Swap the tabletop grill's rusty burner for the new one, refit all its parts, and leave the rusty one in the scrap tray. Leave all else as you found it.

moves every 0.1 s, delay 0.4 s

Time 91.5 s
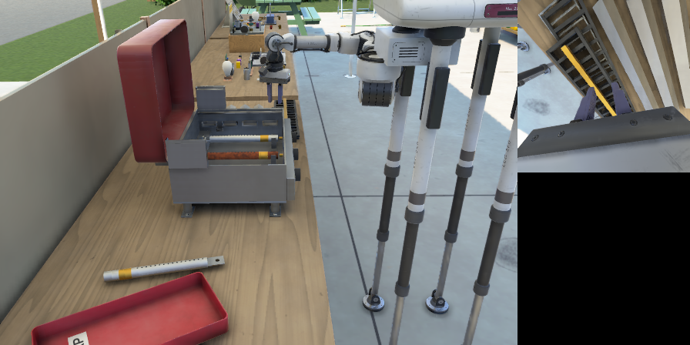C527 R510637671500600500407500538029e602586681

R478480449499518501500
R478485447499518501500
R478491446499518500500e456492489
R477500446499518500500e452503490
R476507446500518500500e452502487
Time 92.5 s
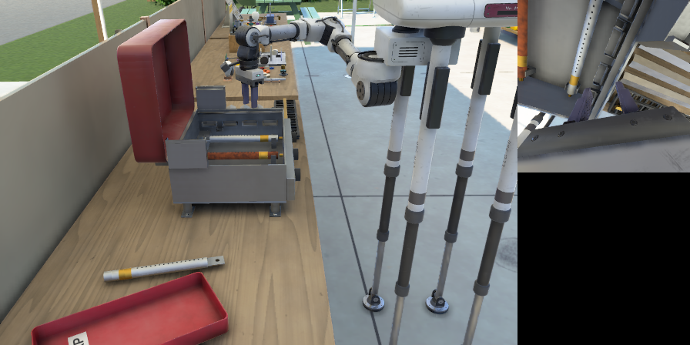C527 R487624619500600500448500585043e563570673

R479517447500518500500
R478517447500518500500
R478516449500518501500
R481513455499515501500
R485510465499512501500
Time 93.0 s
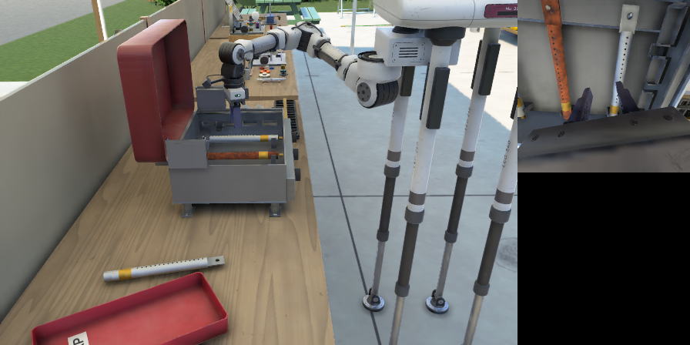C527 R476633593501600500477500597043e539573661

R492506480499507500500
hold
R500500500
hold
hold
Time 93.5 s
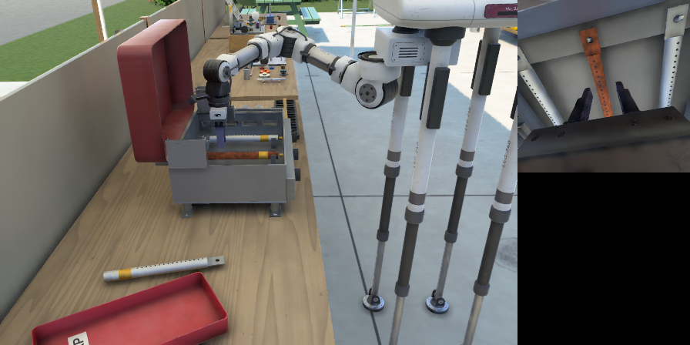C527 R466640570500600500504500600043e520574643

R500515500
R500528500
R500530500
R500519501
R500509500
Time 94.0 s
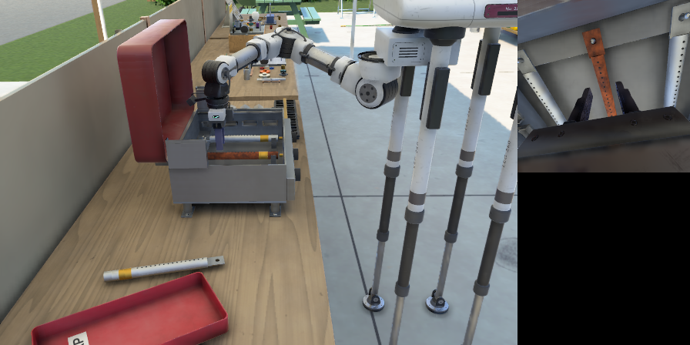C527 R466640570500600499504501600043e520574643

hold
hold
R500500500500500500460
R500500501500500500460
R500500501500500500460
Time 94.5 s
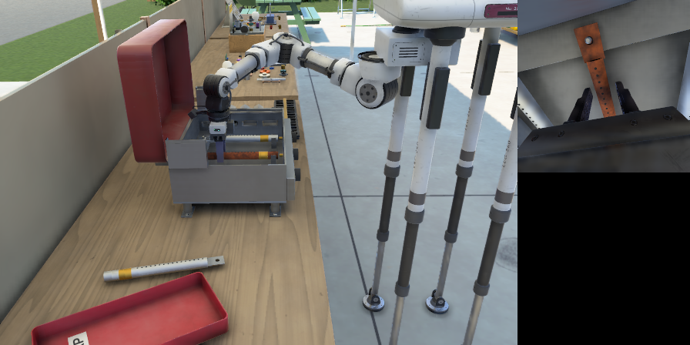C527 R466650570500600499504501600043e519579643

R500500500500500500462
hold
hold
hold
hold
hold
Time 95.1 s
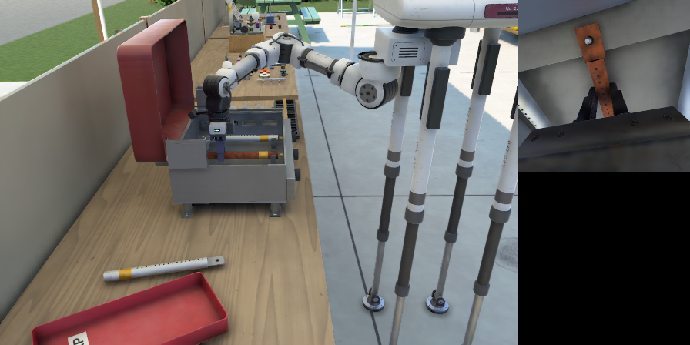C527 R466650570500600499504501600024e519579644

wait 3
R500484500
R500467500
R500450500
R501445500e505486499
R504448500e502496501
R510458500
R525471500
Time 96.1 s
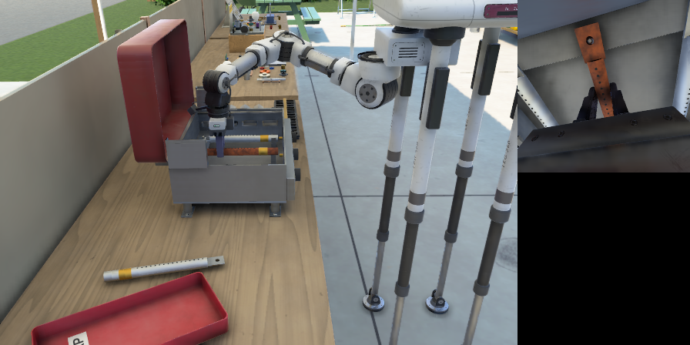C527 R466645570500600499504501600023e520576643

R541482499
R553492499e516499519
R556498499e512509519
R550501500e511509517
R539501500e509503511
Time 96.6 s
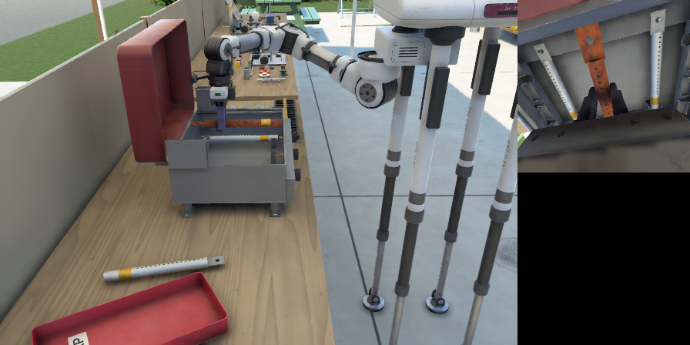C527 R470622570500600499504501600023e523570644

R523500499
R509500499
hold
R500500500
hold
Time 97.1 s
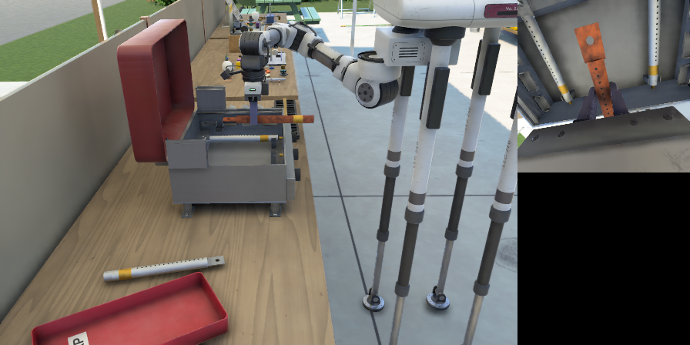C527 R496620569499600500504500600023e531570653

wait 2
B500503500
B500507500
B500513500
B500519500
B500524500
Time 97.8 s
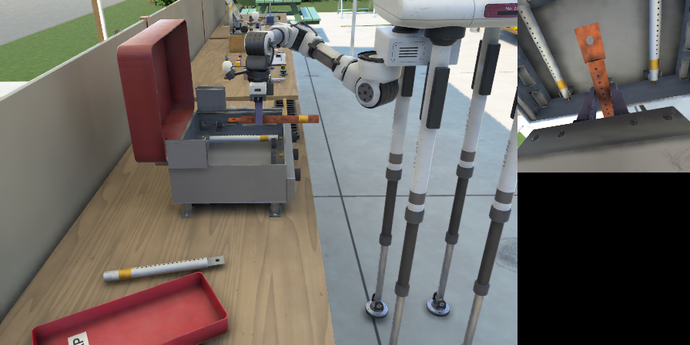C527 R497620569500600499504501600023e531571653

B500528500
B500532500
B500536499
B500540499
B499542500
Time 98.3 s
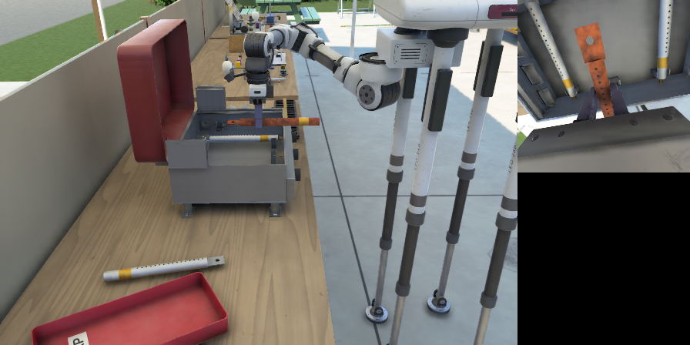C527 R497620562500600499504501600023e530571646

B499544500
B500546500
B500547499
B500546500
B500545500
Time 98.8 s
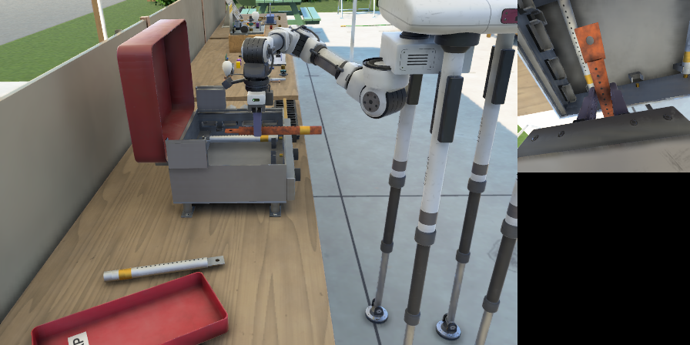C527 R496620544500600499504501600023e530571628

B500544500
B500543499
B499540500
B499537500
B500533500
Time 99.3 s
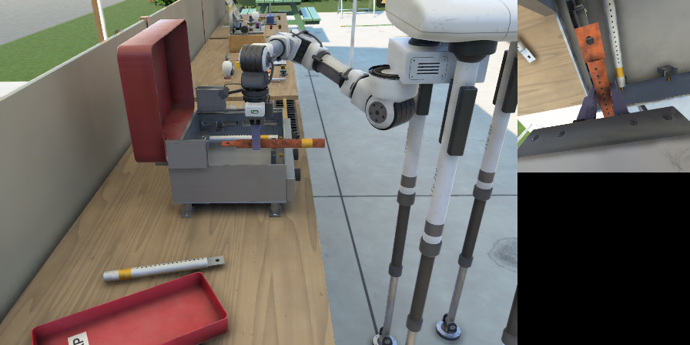C527 R495620521500600499504501600023e529570605

B500529499
B500524500
B500519500
B500514500
B500508500
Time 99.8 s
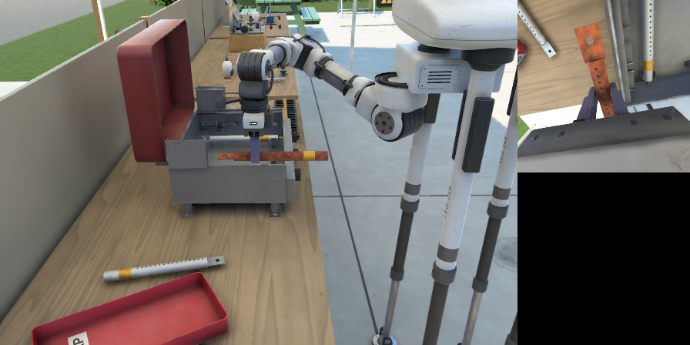C527 R494620502500600499504501600023e528570586

hold
hold
hold
hold
hold
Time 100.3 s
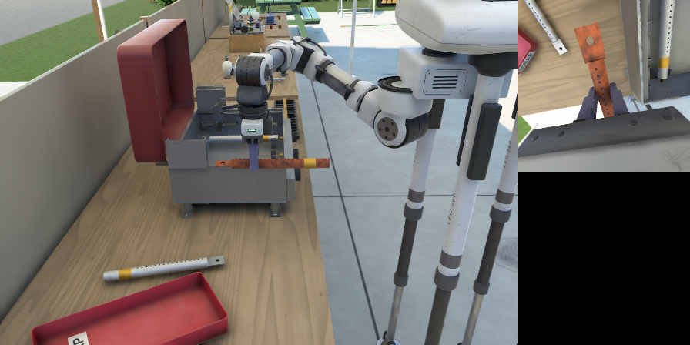C527 R494620493500600500504500600023e528570577

R494500490500491500500
R488500479500482500500
R484500472500475499500
R484500471500473499500
R484500472500471500500
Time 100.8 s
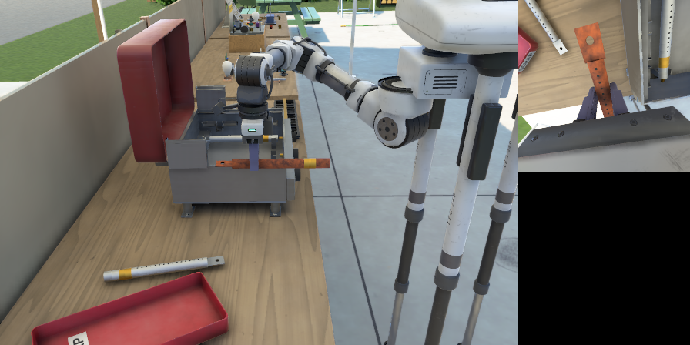C527 R493620492500600499501501600023e527571576

R484501472500471501500
R484501472500471500500
R484500472500471500500
R484500471500470500500
R484500471500470500500
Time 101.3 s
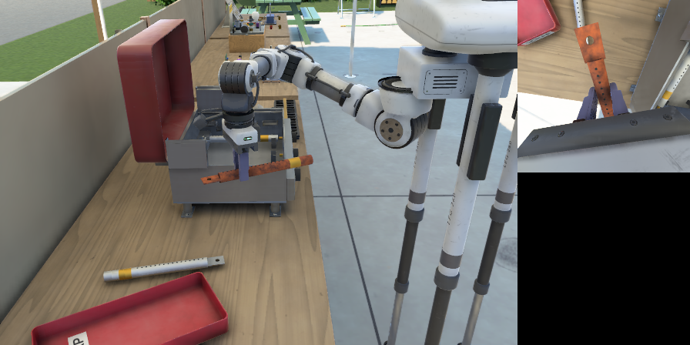C527 R486620479500600500459501591023e517574565

R484500472500471500500
R484500472500471500500
R484500472500471500500
R484501472500471500500
R484500472500471501500
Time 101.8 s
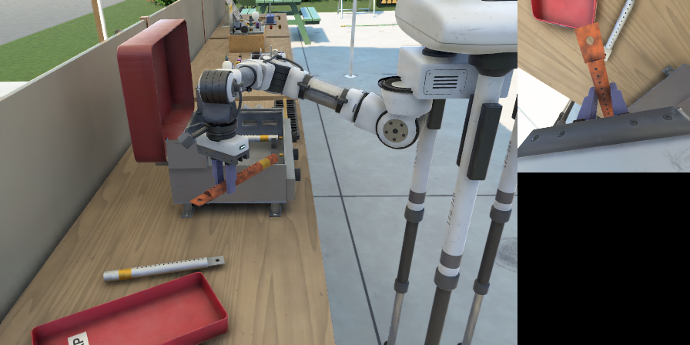C527 R477621465501600500419501559023e507578551

R484500472500470501500
R484500472500470500500
R484501472500471500500
R484501472500471500500
R484500472500471501500
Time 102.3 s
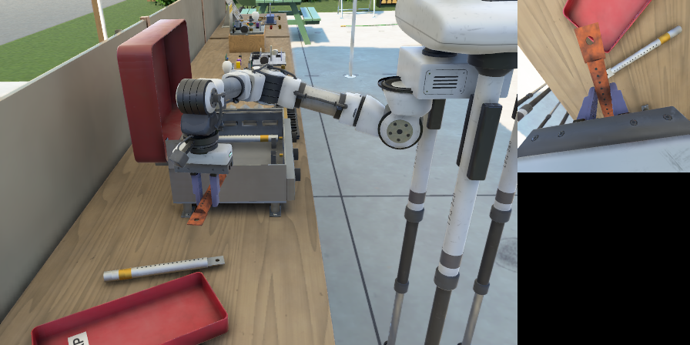C527 R468621449501600500400501506023e501581532

R484500472500470501500
R483500472500470501500
R483500472500471501500
R484501472500471501500
R484503472500471501500
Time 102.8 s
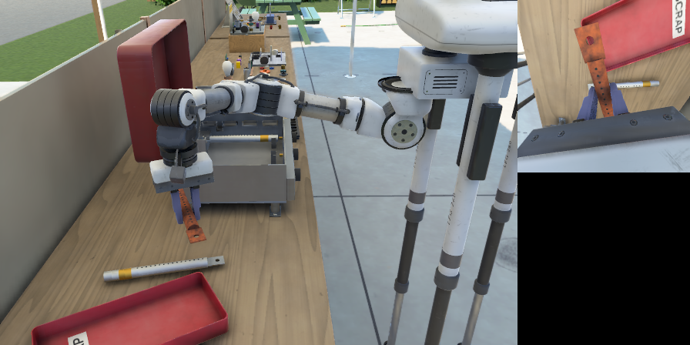C527 R460622435501600500410501456023e499582515

R484507473500470501500
R485512475500470501500
R487518478500471501500
R491524485500471501500
R494529492500471501500
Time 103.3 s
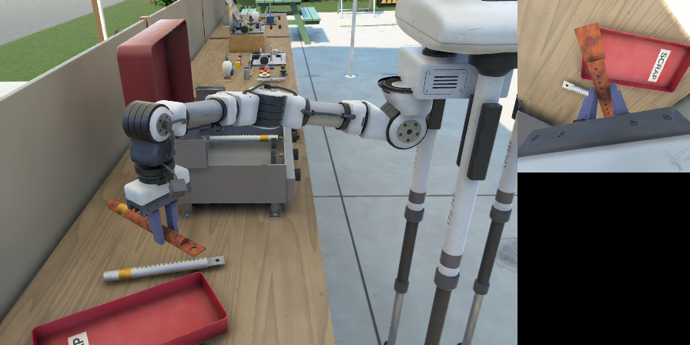C527 R452623423501600500439501421023e500583498

R497531497500470501500
R499532499500470501500
R500531500500471501500
R500531500500471500500
R499530500500472500500
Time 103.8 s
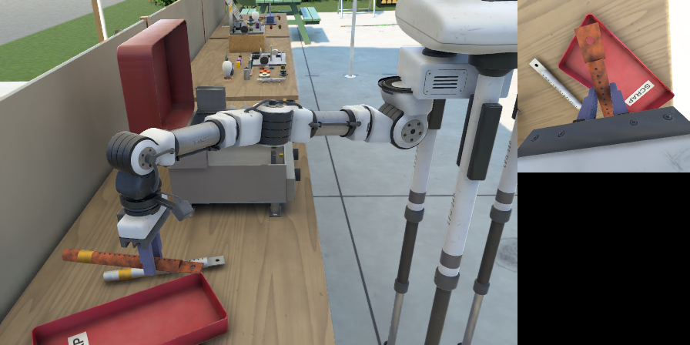C527 R447635415501600501486501401023e503588484

R500528500500475501500
R500517500500484501500
hold
hold
R500499500
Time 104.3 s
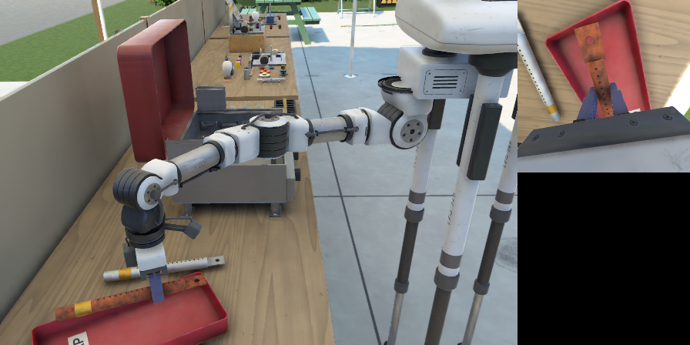C527 R447651415500600501536501407023e502596486

hold
R500506499499500501500
R502517497
R502527496499499500500
R502530497
R500524499
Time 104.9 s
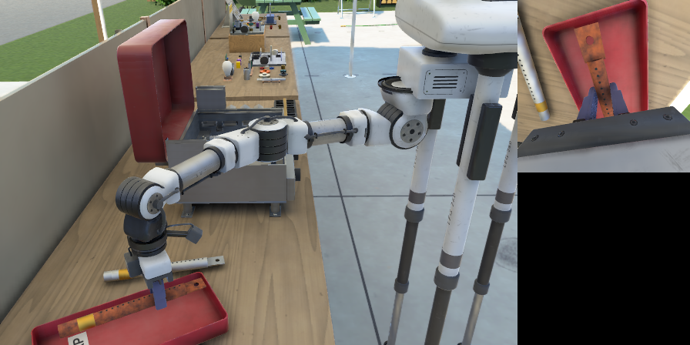C527 R447654415500600501545501411023e501599487

R500516500
R500508500500500500520
R500504500
hold
hold
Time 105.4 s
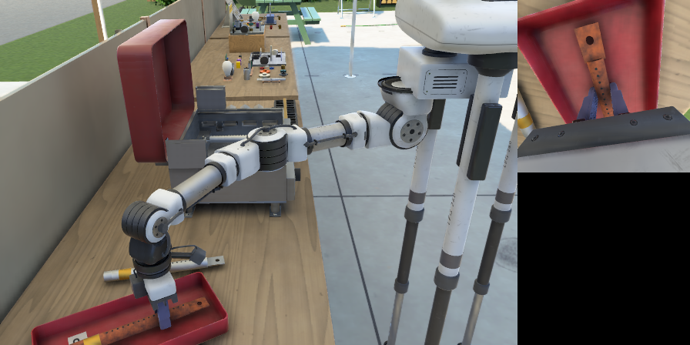C527 R448667414500600500546500411023e501605487

hold
hold
hold
hold
R500485500
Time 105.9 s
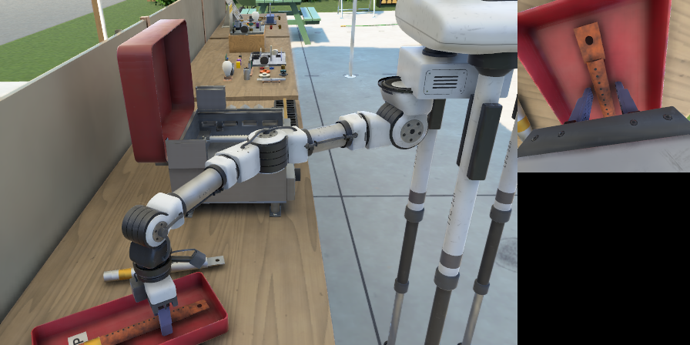C527 R448668414500600500546500411043e502605486

R500469500
R500452499500502500500
R501446500500504500500
R501443500500504500500
R501444503500504500500
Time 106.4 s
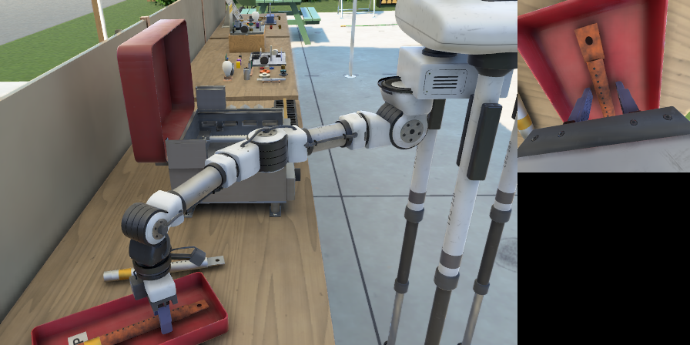C527 R448662414500600500546500411043e501602487

R501446508500504500500
R501451517500505500500
R502462531500505500500
R503473542500504500500e488491546
R502486552500504500500e488499559
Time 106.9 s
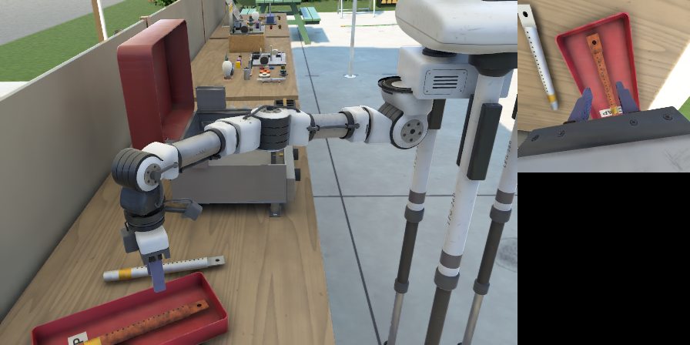C527 R448637414500600500541500409043e502591486

R503495555500505500500e491502562
R503502558500505499500e495501562
R504506556500505499500e500498559
R503515549500504499500e503496551
R502525539501504500500
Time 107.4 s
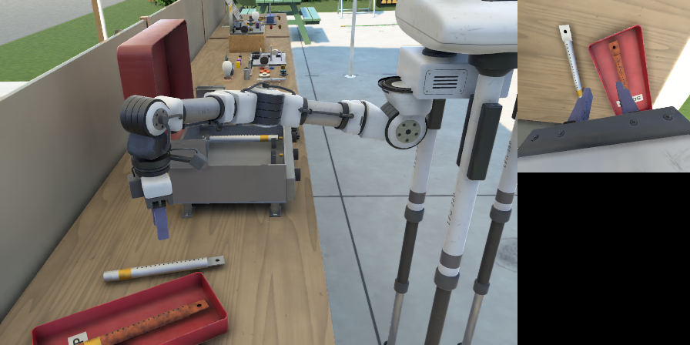C527 R449622433499600500533500406043e499584503

R501537524501504499500
R500546511500504499500
R500553502500504500500
R500555500500505500500
R500548500500504500500
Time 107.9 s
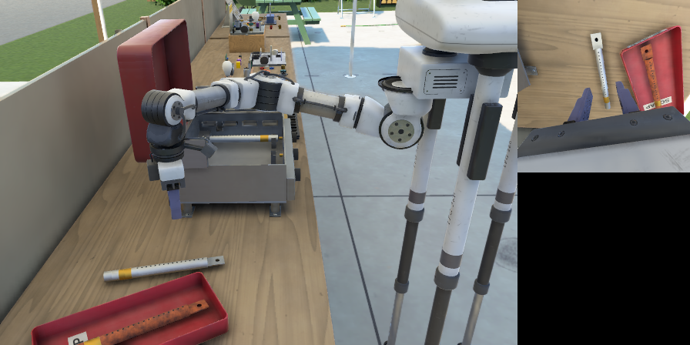C527 R451631457500600500525500403043e500585533

R499538500500503500500
R499521500
hold
hold
hold
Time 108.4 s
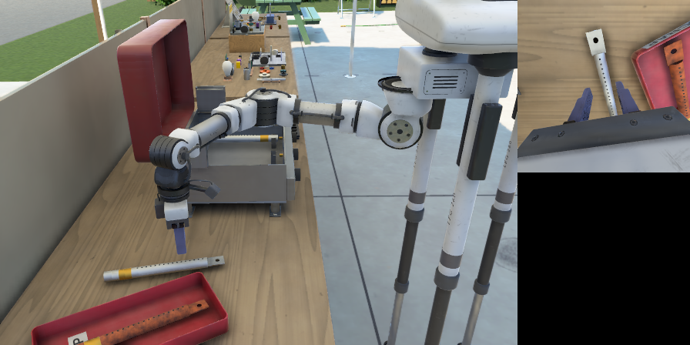C527 R451654458500600500519500402043e499596535

hold
R501515499
R502529498500499500500
R502531498
R500520499
R500509500
hold
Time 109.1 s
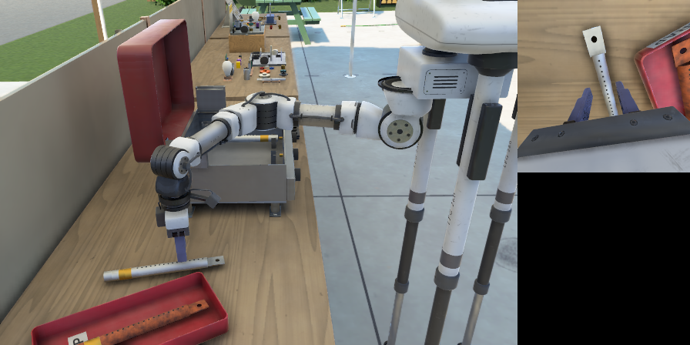C527 R452661458500600500518500402043e499601535

hold
R500500500500500500460
R500500500500500500460
R500500500500500500460
R500500500500500500465
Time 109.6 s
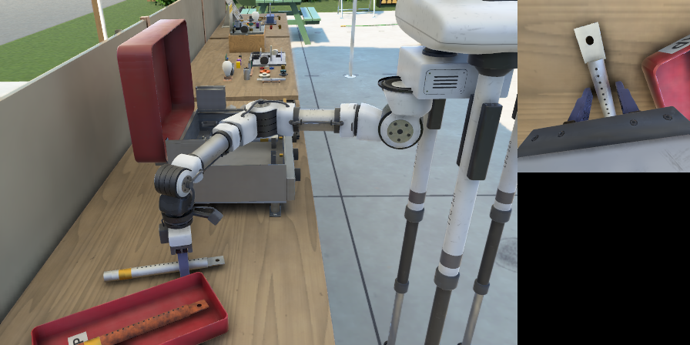C527 R452669457500600500519500402043e499603535

hold
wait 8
R500484500
R500467500
R500449500
R501443500
